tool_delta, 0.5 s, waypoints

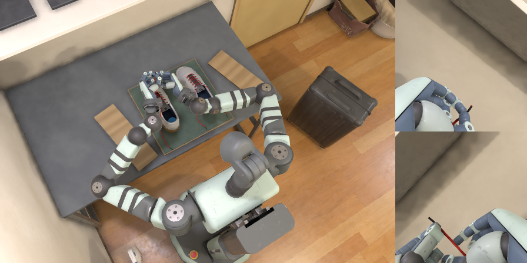R -94 1178 650, -99 -14 -1, -1 0 100, 9, tips 12 24 105, 13 55 105, 6 37 62, -8 33 55. L -84 1141 653, 51 2 86, 86 0 -51, 0, tips 15 -36 91, 15 -46 92, 5 -38 53, -8 -36 47. Base. Camera 2260, 6 94 35, 100 -6 0

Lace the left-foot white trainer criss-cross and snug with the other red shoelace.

R500501500500500500492t500506500i501495500m500500500r500500500 L500500500500500500501t501492495i501507496m500500500r500500500
